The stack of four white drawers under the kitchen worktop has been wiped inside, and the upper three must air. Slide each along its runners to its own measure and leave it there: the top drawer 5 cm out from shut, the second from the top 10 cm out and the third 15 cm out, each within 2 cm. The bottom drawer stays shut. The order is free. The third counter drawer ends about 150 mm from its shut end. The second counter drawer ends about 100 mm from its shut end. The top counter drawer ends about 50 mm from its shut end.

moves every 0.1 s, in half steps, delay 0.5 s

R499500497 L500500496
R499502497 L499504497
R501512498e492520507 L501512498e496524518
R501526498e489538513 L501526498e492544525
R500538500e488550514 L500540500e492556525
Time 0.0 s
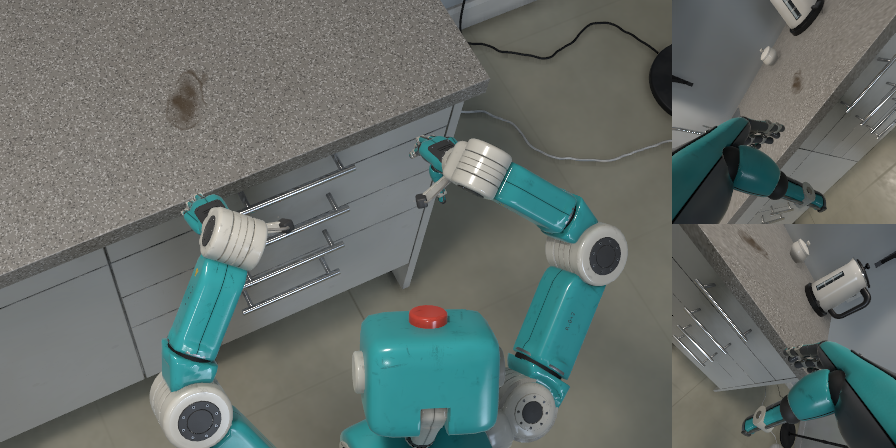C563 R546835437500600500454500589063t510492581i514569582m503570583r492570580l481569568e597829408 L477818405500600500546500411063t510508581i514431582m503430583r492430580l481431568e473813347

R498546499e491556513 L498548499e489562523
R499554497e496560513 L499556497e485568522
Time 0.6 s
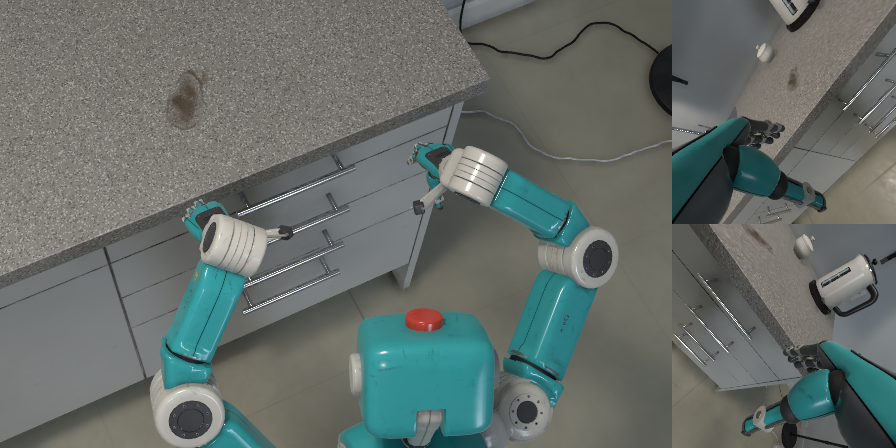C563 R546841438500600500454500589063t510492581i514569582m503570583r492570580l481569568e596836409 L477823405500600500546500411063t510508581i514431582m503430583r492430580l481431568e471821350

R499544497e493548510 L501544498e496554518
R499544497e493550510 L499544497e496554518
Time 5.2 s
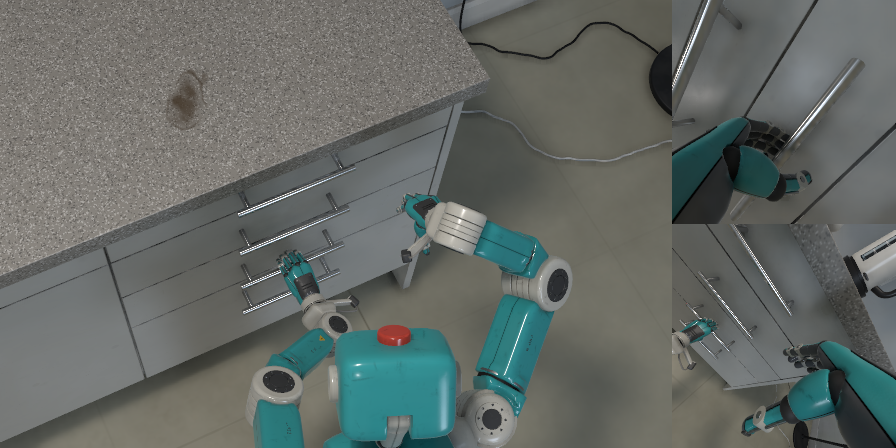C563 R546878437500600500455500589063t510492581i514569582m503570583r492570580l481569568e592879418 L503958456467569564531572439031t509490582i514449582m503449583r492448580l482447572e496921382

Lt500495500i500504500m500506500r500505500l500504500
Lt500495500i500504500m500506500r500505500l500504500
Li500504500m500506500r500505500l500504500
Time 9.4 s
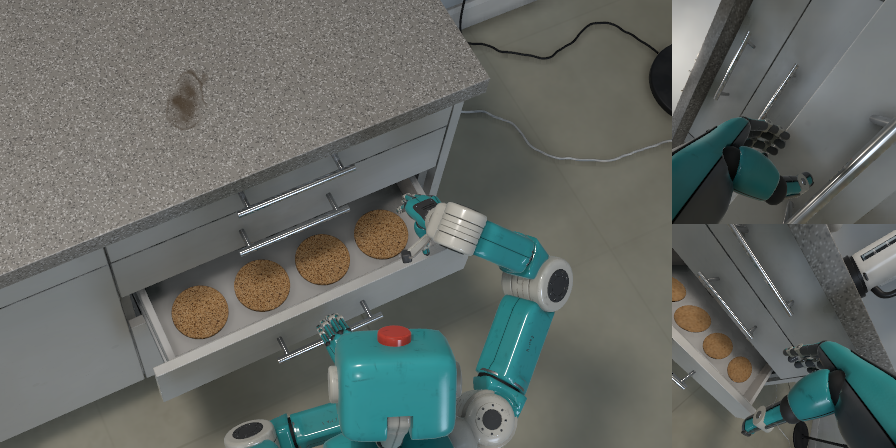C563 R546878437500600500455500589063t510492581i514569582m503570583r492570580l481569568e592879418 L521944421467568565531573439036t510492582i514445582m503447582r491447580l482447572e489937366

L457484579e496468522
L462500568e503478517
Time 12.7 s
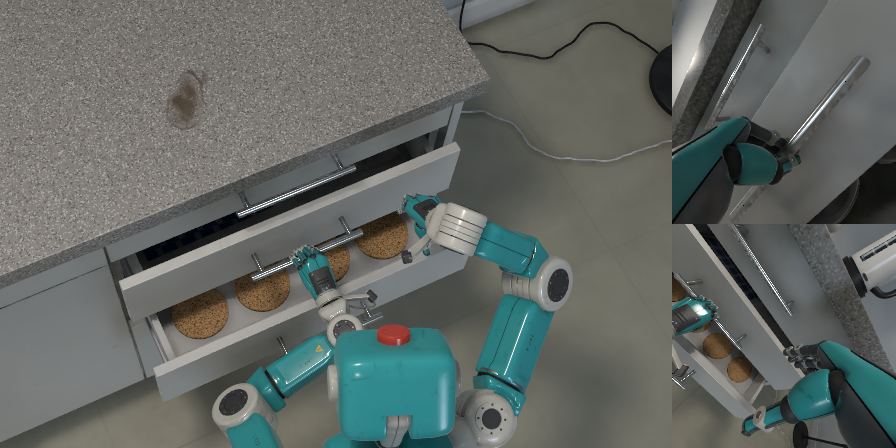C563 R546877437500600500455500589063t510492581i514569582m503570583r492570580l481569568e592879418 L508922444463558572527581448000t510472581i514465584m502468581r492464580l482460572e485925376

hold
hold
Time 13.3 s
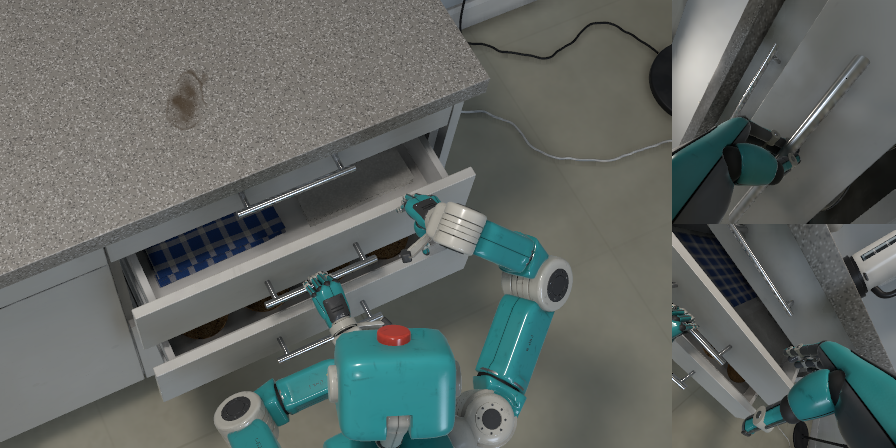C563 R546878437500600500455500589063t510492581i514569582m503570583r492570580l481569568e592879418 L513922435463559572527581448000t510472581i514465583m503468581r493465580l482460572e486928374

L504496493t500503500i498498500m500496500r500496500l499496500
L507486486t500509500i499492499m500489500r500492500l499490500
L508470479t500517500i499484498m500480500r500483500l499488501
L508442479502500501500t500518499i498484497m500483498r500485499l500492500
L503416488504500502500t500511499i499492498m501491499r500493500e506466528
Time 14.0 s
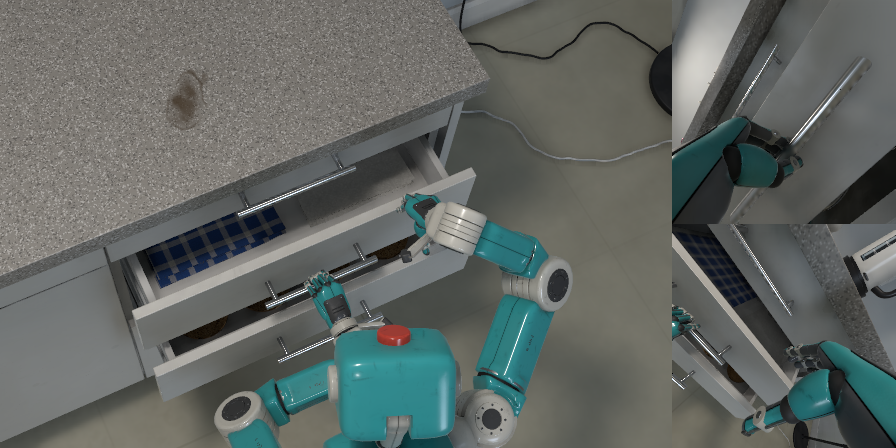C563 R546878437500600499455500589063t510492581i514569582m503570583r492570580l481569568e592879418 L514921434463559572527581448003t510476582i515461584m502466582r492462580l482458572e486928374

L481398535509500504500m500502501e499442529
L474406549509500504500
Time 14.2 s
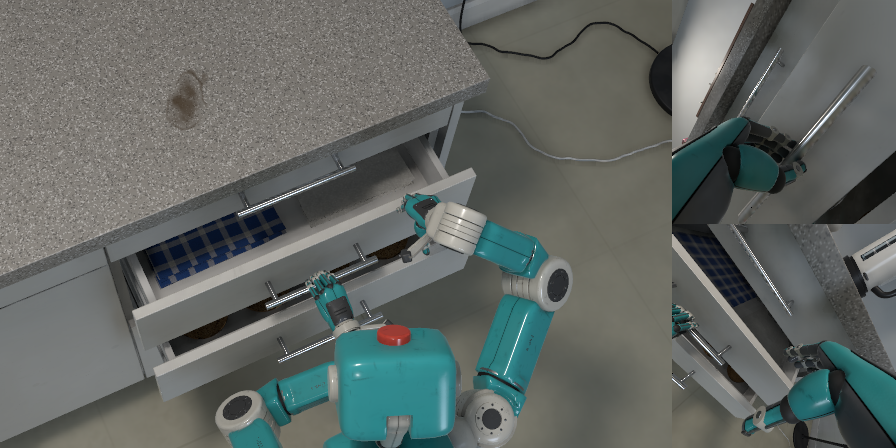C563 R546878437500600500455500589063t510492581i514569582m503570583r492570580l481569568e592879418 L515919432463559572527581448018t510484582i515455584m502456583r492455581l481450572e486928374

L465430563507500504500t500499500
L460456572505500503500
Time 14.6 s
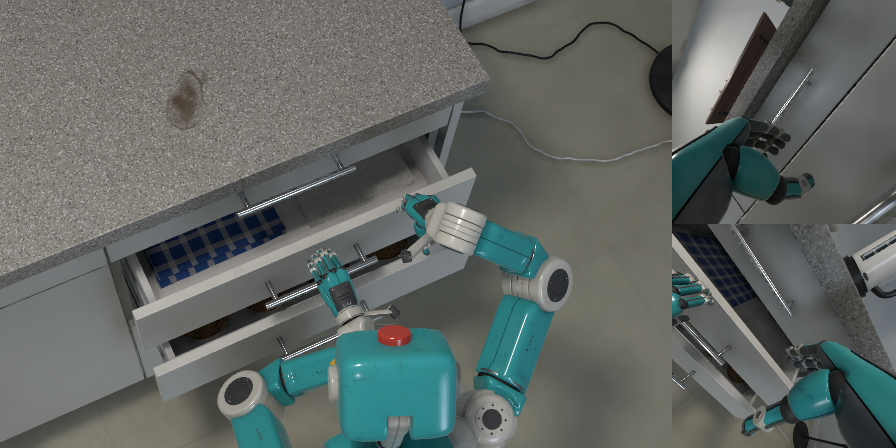C563 R546878437500600500455500589063t510492581i514569582m503570583r492570580l481569568e592879418 L514899433462555574525584451034t510492582i513448583m503448582r492448580l482447572e487919381

L476510540e493484501
L484510523e501494503
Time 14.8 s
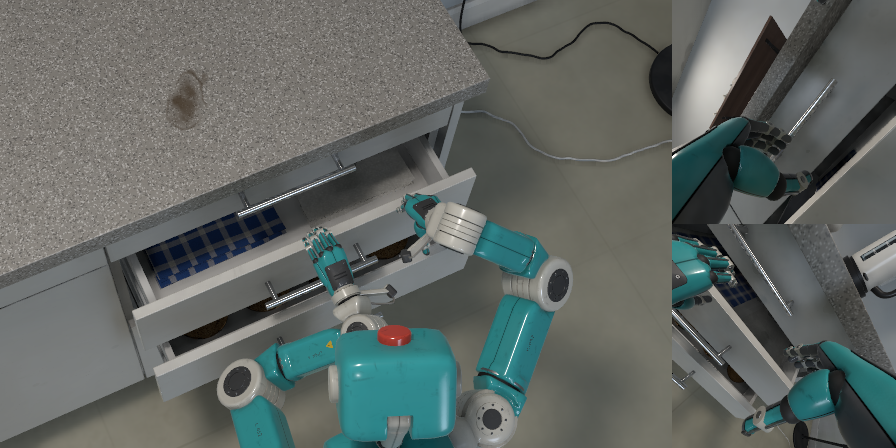C563 R546878437500600500454500589063t510492581i514569582m503570583r492570580l481569568e592879418 L512889438461552576524585454031t510490582i514449583m503449583r492448580l482447572e487912383

L493506510
hold
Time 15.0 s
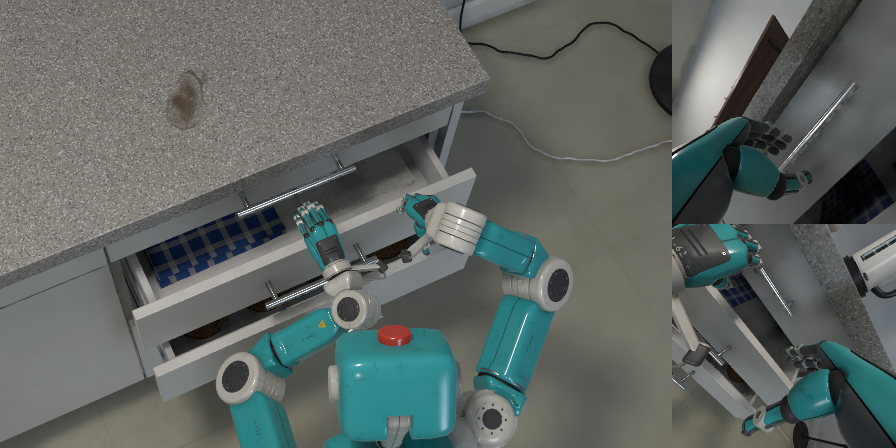C563 R546878437500600500455500589063t510492581i514569582m503570583r492570580l481569568e592879418 L507884446461550577523586455031t510490582i514449583m503449583r492448580l482447572e487909385

hold
hold
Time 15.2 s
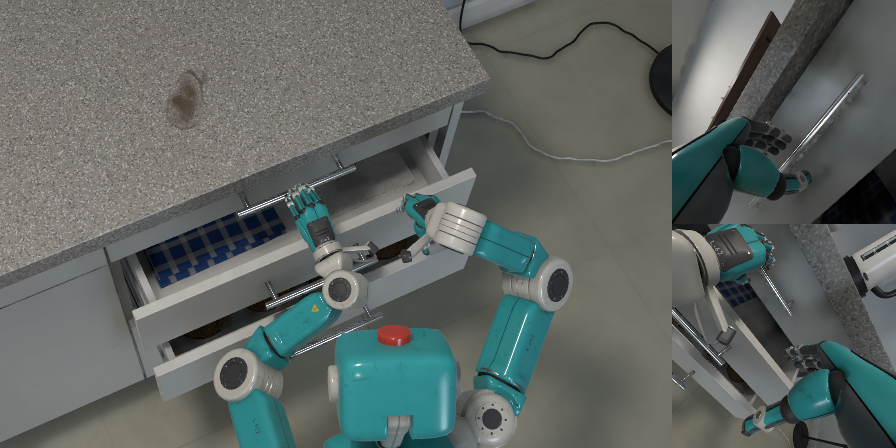C563 R546878437500600500455500589063t510492581i514569582m503570583r492570580l481569568e592879418 L504885453461550577523587455031t510489582i514449583m503449583r492448580l482447572e486906385

hold
hold
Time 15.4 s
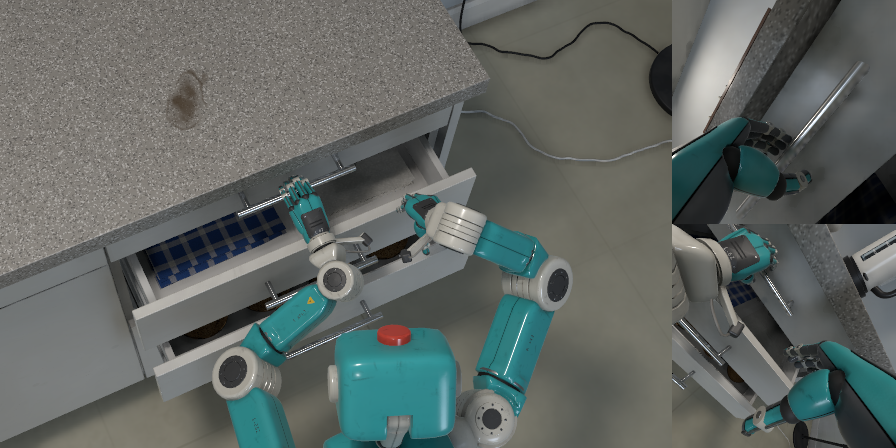C563 R546878437500600500455500589063t510492581i514569582m503570583r492570580l481569568e592879418 L502886456461550577523587455031t510489582i514449583m503449583r492448580l482447572e486905385

L498498495
L499496493
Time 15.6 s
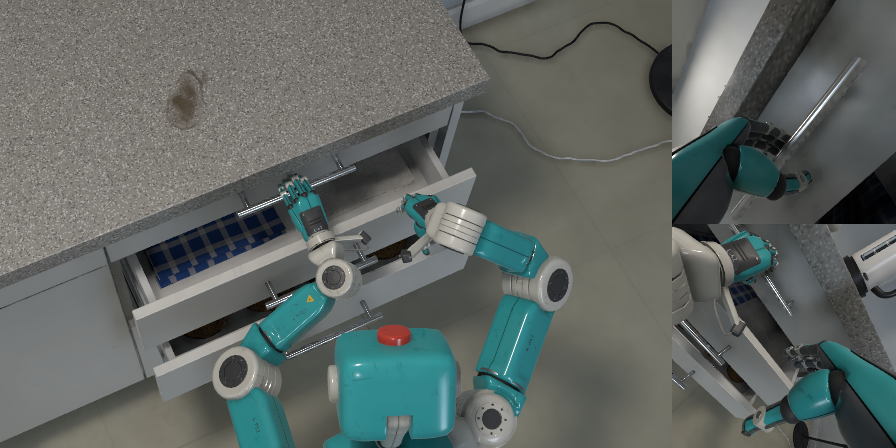C563 R546878437500600500455500589063t510492581i514569582m503570583r492570580l481569568e592879418 L502886457461550577523587455031t510489582i514449583m503449583r492448580l482447572e486905385

hold
L499498497
hold
Lt500495500i500506500m500505500r499505500l500506500
hold
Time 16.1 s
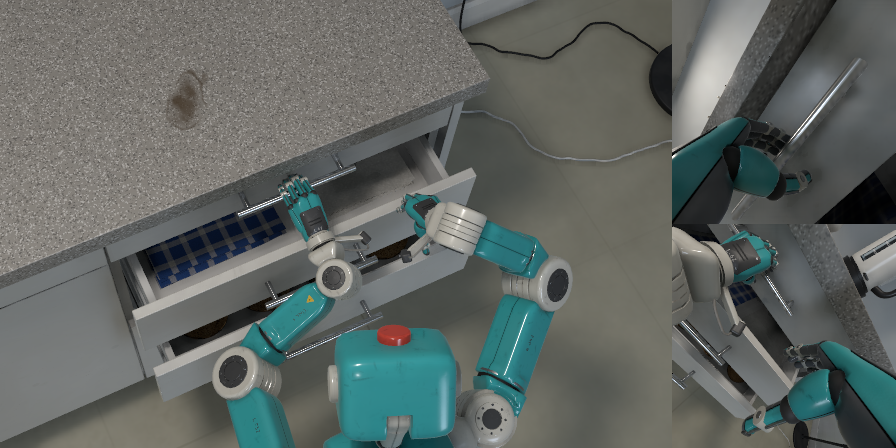C563 R546878437500600500455500589063t510492581i514569582m503570583r492570580l481569568e592879418 L502886456461550577523587455031t510489582i514449583m503449583r492448580l482447572e486905385

Lt500495500i500506500m500505500r500505500l500506500
Lt500495500i500507500m500505500r500506500l500505500
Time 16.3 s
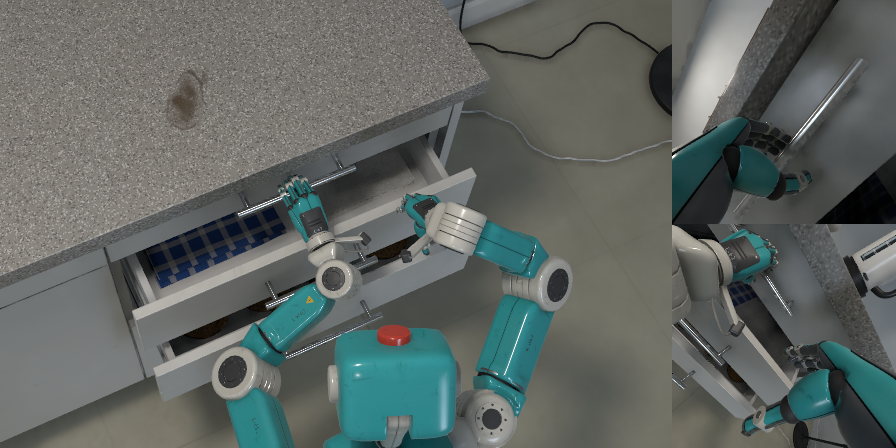C563 R546878437500600500455500589063t510492581i514569582m503570583r492570580l481569568e592879418 L502886456461550577523587455031t510489582i514449583m503449583r492448580l482447572e486905385

Lt500495500i500506500m500505500r500506500l500505500
Lt500495500i500507500m500505500r500506500l500505500
Lt500495500i500507500m500505500r500506500l500505500
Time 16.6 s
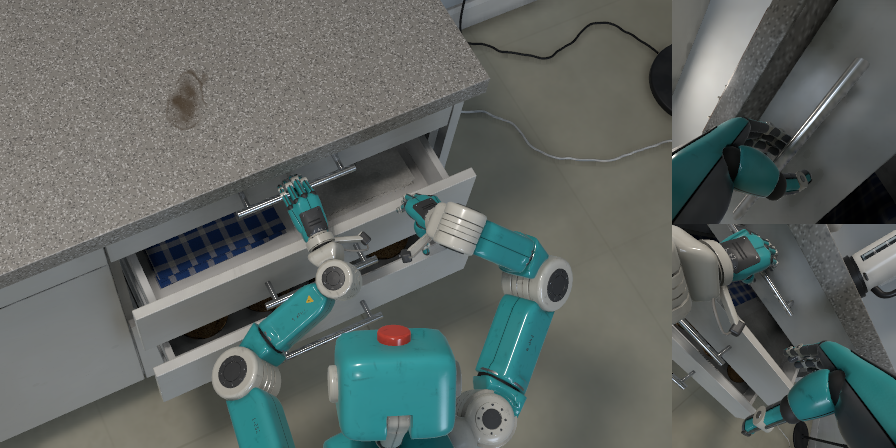C563 R546878437500600500455500589063t510492581i514569582m503570583r492570580l481569568e592879418 L502886456461550577523587455029t510489582i514450583m503450583r492449581l482448572e486905385

Lt500495500i500502499m500505500r500506500l500505500
Lt500494500m500505500r500501499l501500500
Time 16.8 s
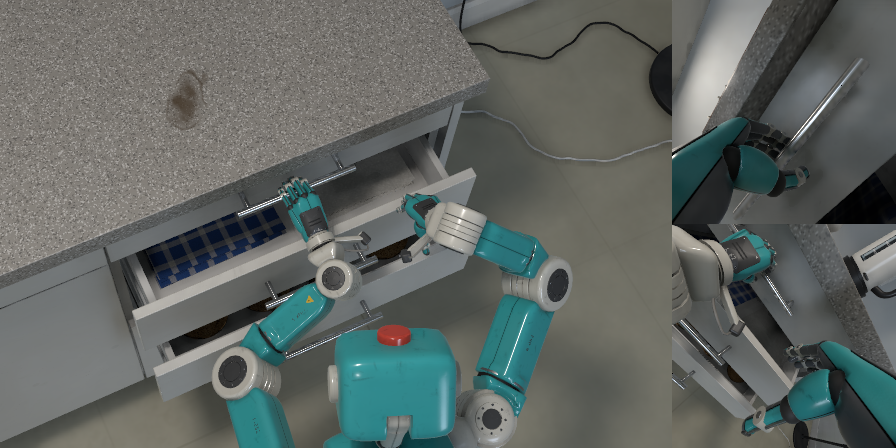C563 R546878437500600500455500589063t510492581i514569582m503570583r492570580l481569568e592879418 L502886456461550577523587455021t510485582i514455583m503454583r491453581l482453572e486905385

Lt500494500m500506500
L501500494t500494499m500500499
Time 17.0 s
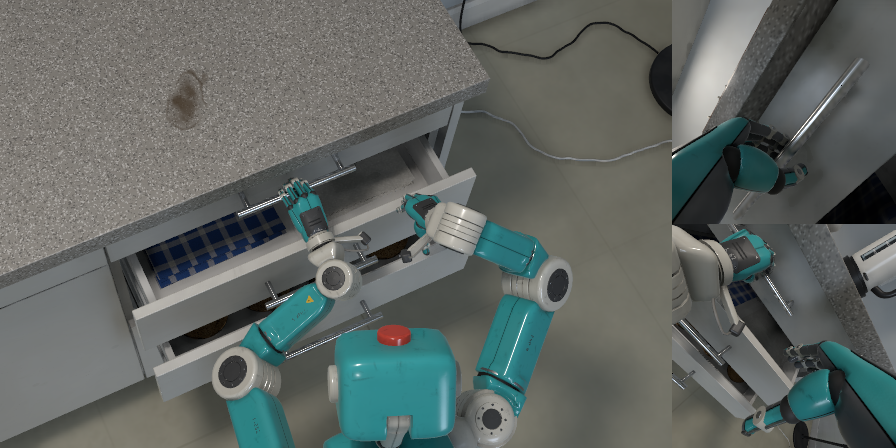C563 R546878437500600500455500589063t510492581i514569582m503570583r492570580l481569568e592879418 L502886456461550577523587455015t510482582i514459583m503457583r492456581l482456572e486905385

L503500488t502486494i500509497m500504497r501503499l500501500
L507498481t504474484i499518492m500509494r501505498
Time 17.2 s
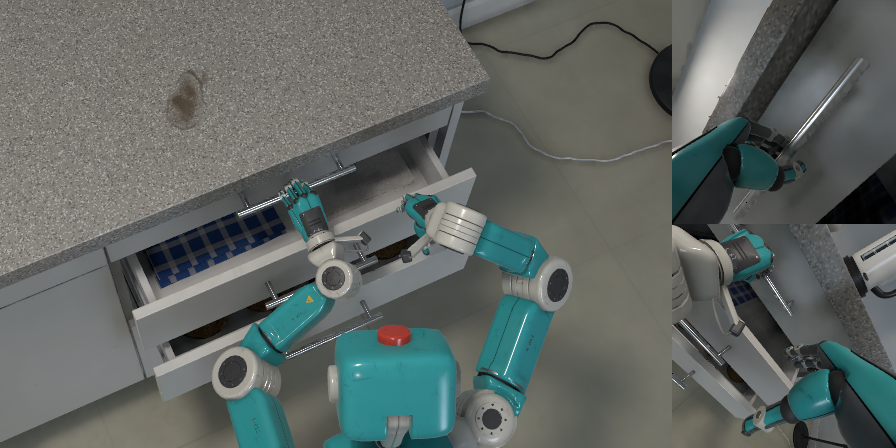C563 R546878437500600500455500589063t510492581i514569582m503570583r492570580l481569568e592879418 L502886456461550577523587456010t510479582i514460584m503460583r491459581l481458572e486905385

L513496469t506468475i498525487m501514492r501508497l500504499
L521496457t505471477m501515492l500505499
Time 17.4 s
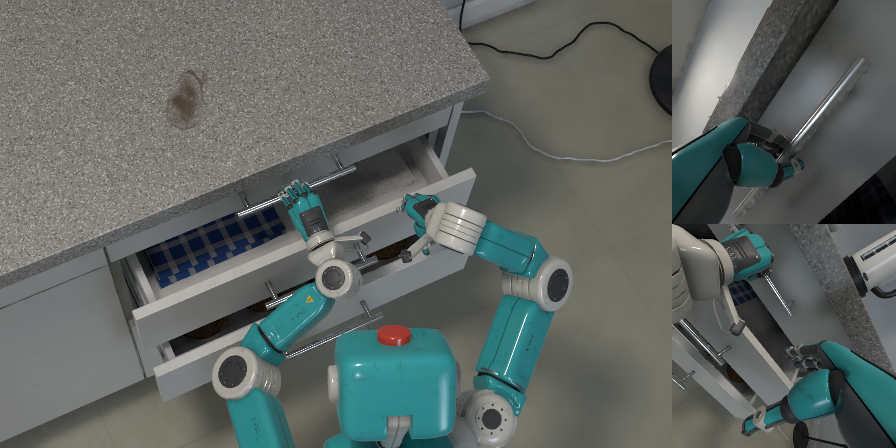C563 R546878437500600500455500589063t510492581i514569582m503570583r492570580l481569568e592879418 L502886456461550577523587455005t510476582i514461583m503462583r491460581l481459572e486905385

L525494450t505471475i498523487m502513493r501507497l500504499
L522494455i498521488m501510494r500505498
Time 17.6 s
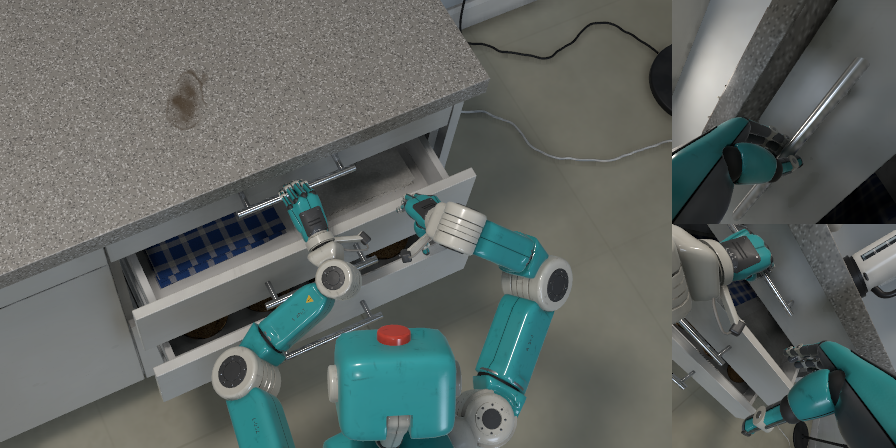C563 R546878437500600499455501589063t510492581i514569582m503570583r492570580l481569568e592879418 L502886456461550577523587455003t510474583i514460583m503462584r491459581l482458572e486905385

L515496469t506470475i499517491m499505497r500502500
L510496480t506470476i499514493m499503499r500500501
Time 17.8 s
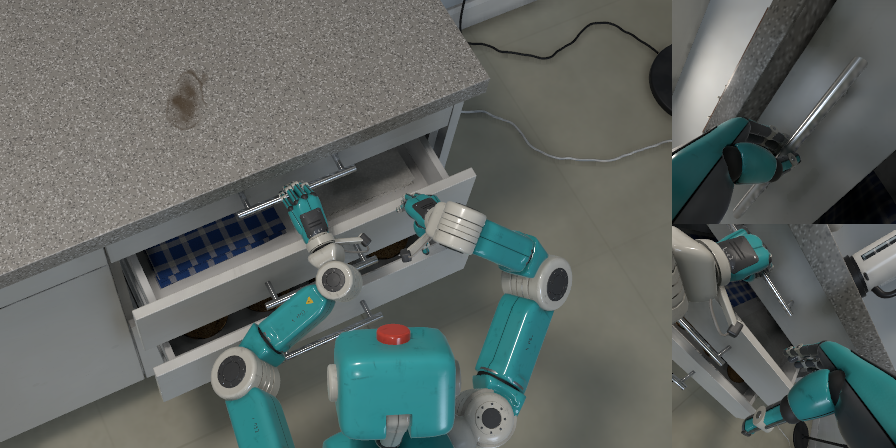C563 R546878438500600499455501589063t510492581i514569582m503570583r492570580l481569568e592879418 L502886455461550577523586455000t510471581i514460583m502461583r492458581l482457573e485906385

L504494487
L503494490t506470475i499516491r500503499l501503500
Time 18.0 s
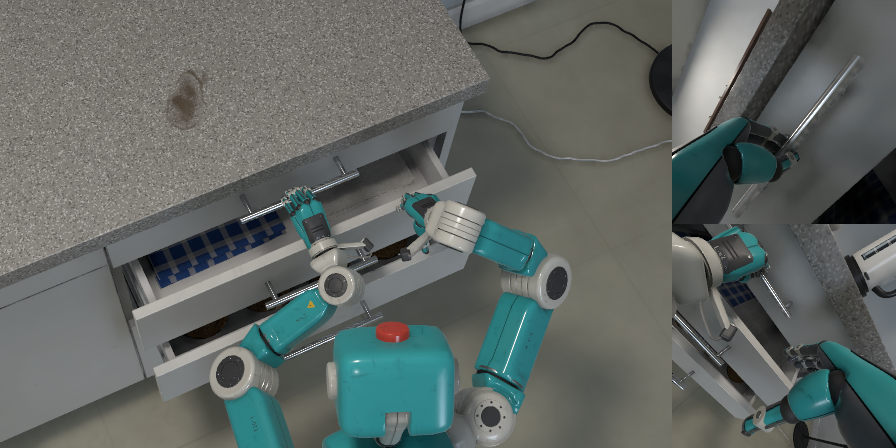C563 R546878438500600499455501589063t510492581i514569582m503570583r492570580l481569568e592879418 L504886452460550577523586455000t511470581i514461583m502463583r492459580l482457572e485906385

hold
hold
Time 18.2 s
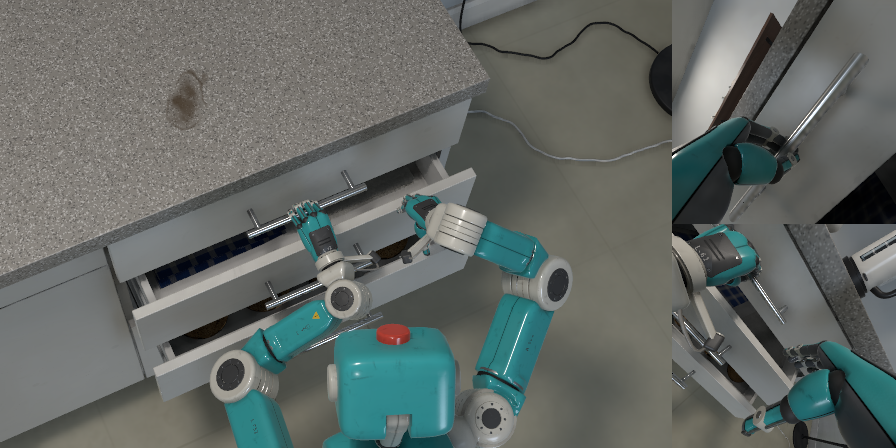C563 R546877437500600500455500589063t510492581i514569582m503570583r492570580l481569568e592879418 L506886448461550577522587455000t510471581i514466581m504468581r492463579l482458572e485908384

Lt503483490i499508497m500502499r500501500l500502499
L502492492t500501500i499500500m500499500r500499500l499500500
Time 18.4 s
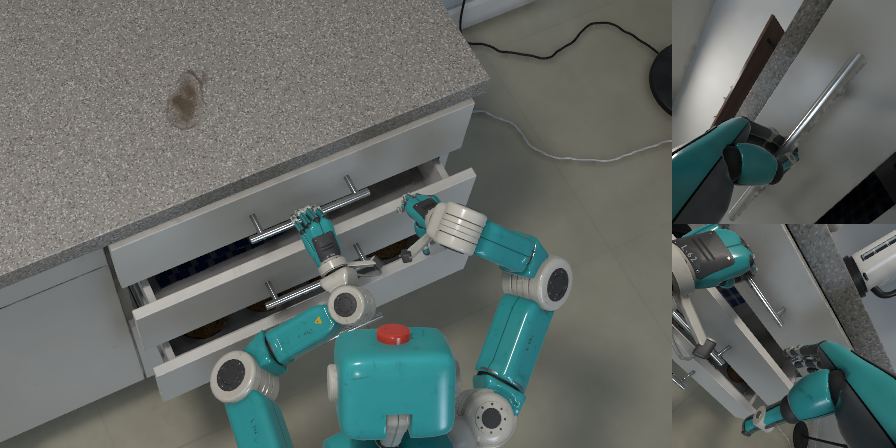C563 R546878437500600499455500589063t510492581i514569582m503570583r492570580l481569568e592879418 L507886446461550577523587455000t510470580i513465582m502467581r492462580l482458572e485908384

L503492490t500502500i500498500m500498500r500497500l500498500
L503492488t500503500i500496500m500496500r500496500l500497500
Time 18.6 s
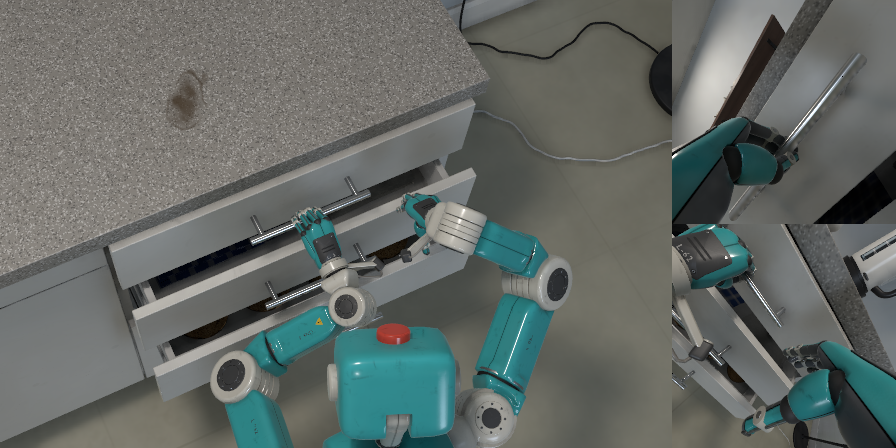C563 R546878437500600499455500589063t510492581i514569582m503570583r492570580l481569568e592879418 L507886446461550577523587455000t510470580i514465582m502467582r492463580l482458572e485908384

L509488482t500509500i500490500m500491500r500492500l499490500
L514484471t500524500i500476500m500476499r500480500l499482499
L525478450t500537497i500465496m500468497r501470499l499480497e505490504
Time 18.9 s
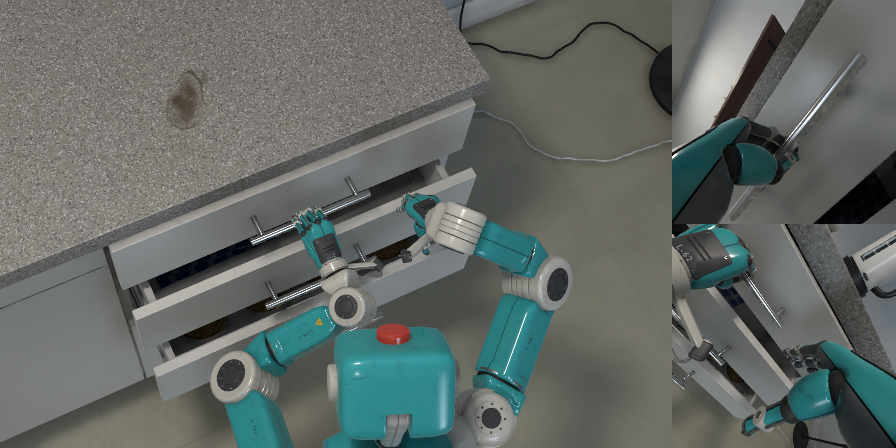C563 R546878437500600500455500589063t510492581i514569582m503570583r492570580l481569568e592879418 L507886446461550577523587455000t510470580i514464582m502467582r492462580l482458572e485908384

L531476433t500528498i500478498m501476499r501478499l500486496e505476507
L536478426t500513499i500492499m501487500r500489499l501492496e505464509
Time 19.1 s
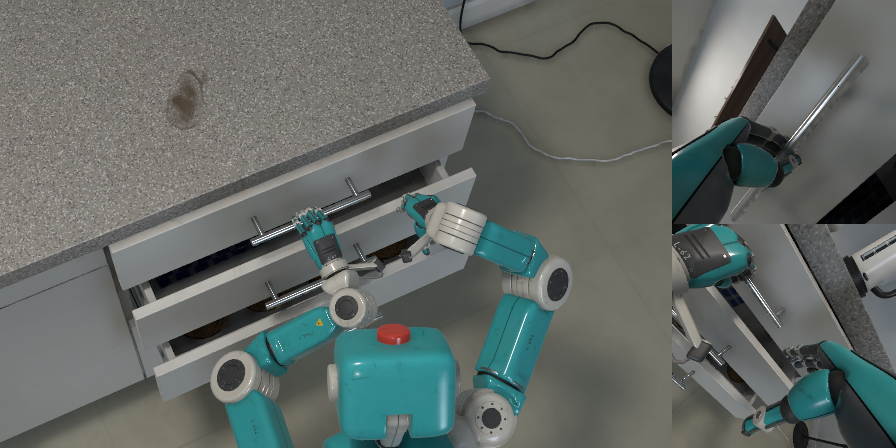C563 R546878437500600500455500589063t510492581i514569582m503570583r492570580l481569568e592879418 L508886445461550577523587455001t510474581i514462582m502464582r492460580l482457572e485908384

L534482430t500501500m501498501e515474510
L527486444t500498501e531510509
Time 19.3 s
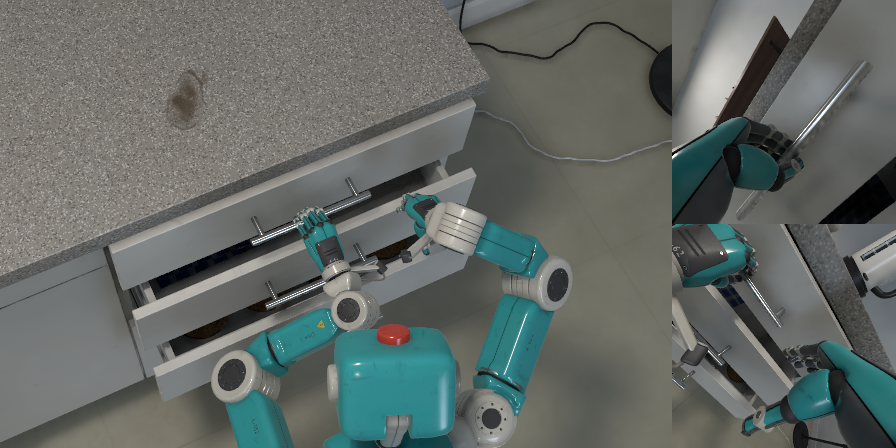C563 R546878437500600500455500589063t510492581i514569582m503570583r492570580l481569568e592879418 L509884443461550577523587456013t510479581i514456583m502457583r492455580l481451573e485908384

L516492463m500501500e538538503
L507496481e527532500
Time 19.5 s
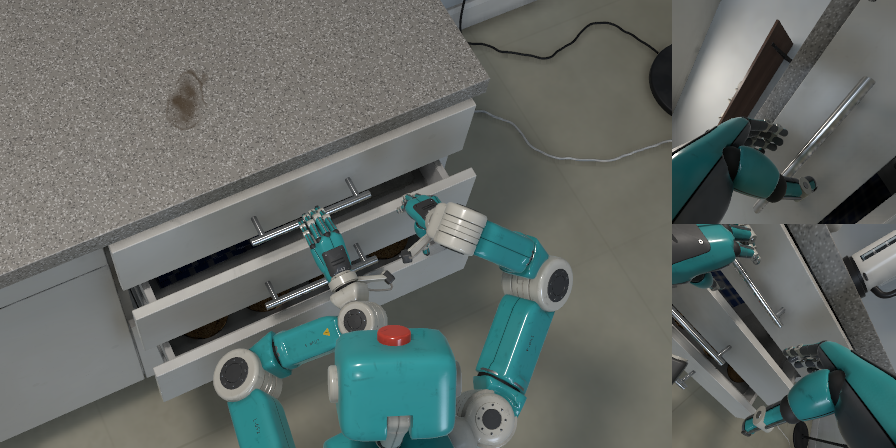C563 R546878437500600500455500589063t510492581i514569582m503570583r492570580l481569568e592879418 L512882437461550577523587456059t510503582i514432582m502436582r492435581l481437570e486907385

hold
hold
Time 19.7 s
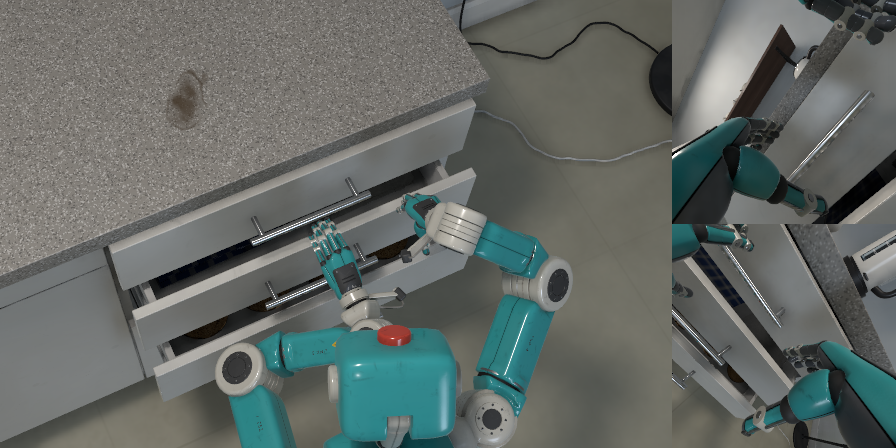C563 R546878437500600500454500589063t510492581i514569582m503570583r492570580l481569568e592879418 L516880430461550577523587456063t510510580i514429581m503429582r492430580l481433568e487903386

hold
hold
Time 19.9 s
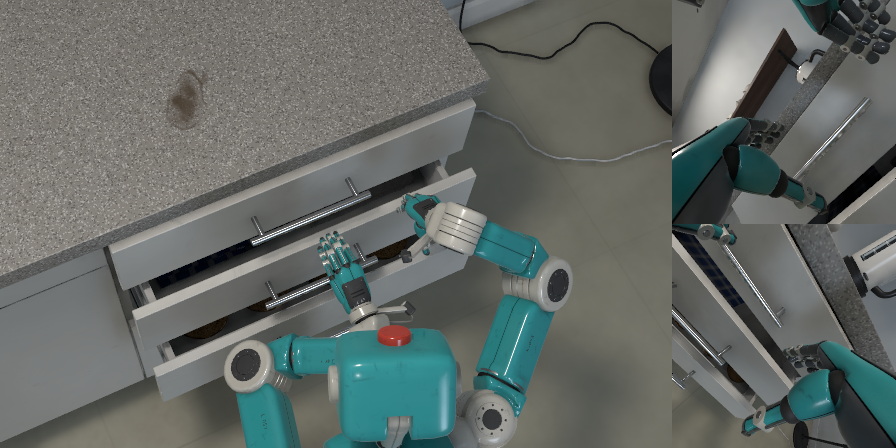C563 R546878437500600499455500589063t510492581i514569582m503570583r492570580l481569568e592879418 L518879425461550577523587456063t510508581i514430582m503430583r492430580l482432568e490903387

hold
hold
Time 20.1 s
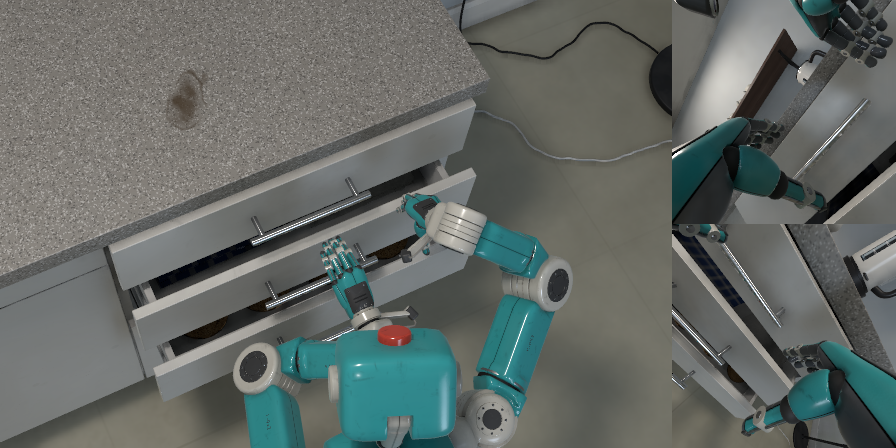C563 R546878437500600500455500589063t510492581i514569582m503570583r492570580l481569568e592879418 L519879423461550577523587455063t510508581i514430582m503430583r492430580l482432568e493906387

hold
hold
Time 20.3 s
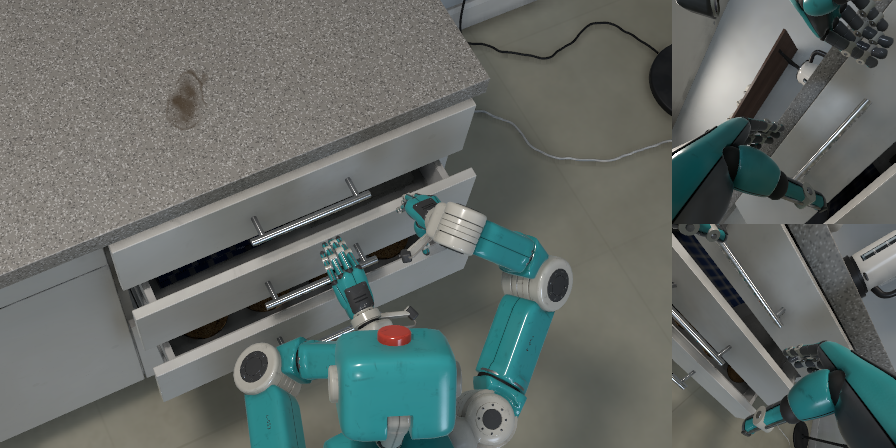C563 R546878437500600499455500589063t510492581i514569582m503570583r492570580l481569568e592879418 L519879423461550577523587455063t510508581i514430582m503430582r492430580l482432568e494906387

hold
hold
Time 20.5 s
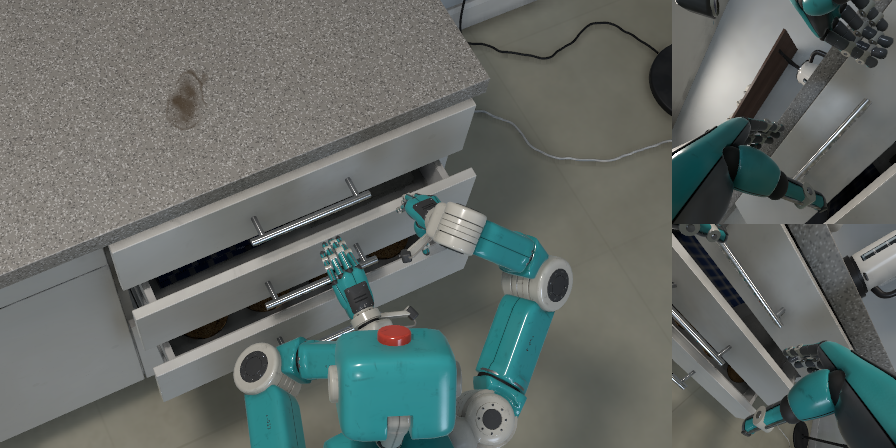C563 R546878437500600500454500589063t510492581i514569582m503570583r492570580l481569568e592879418 L519879423461550577523587455063t510508581i514430582m503430582r492430580l482432568e494906387

hold
hold
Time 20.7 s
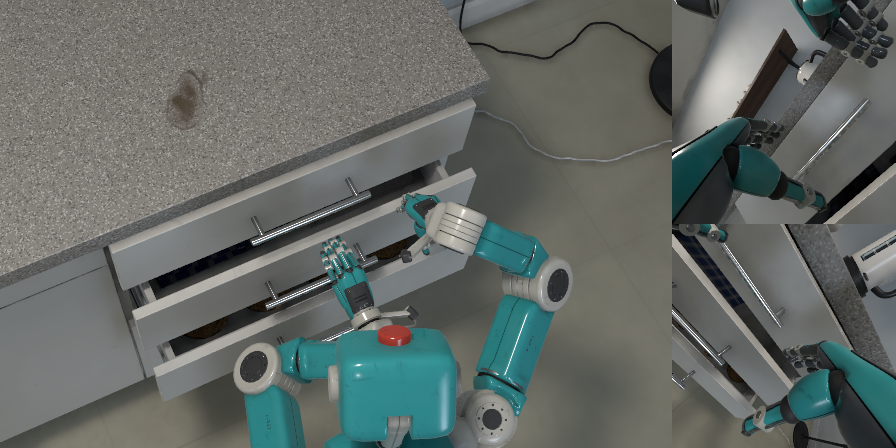C563 R546878437500600500455500589063t510492581i514569582m503570583r492570580l481569568e592879418 L519879423461550577523587455063t510508581i514430582m503430582r492430580l482432568e494906387

hold
hold
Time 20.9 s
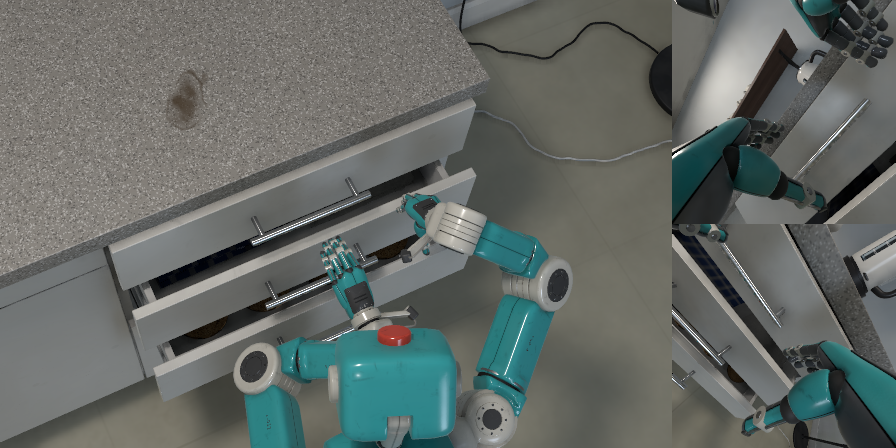C563 R546878437500600500455500589063t510492581i514569582m503570583r492570580l481569568e592879418 L519879423461550577523587455063t510508581i514430582m503430582r492430580l482432568e494906387

done
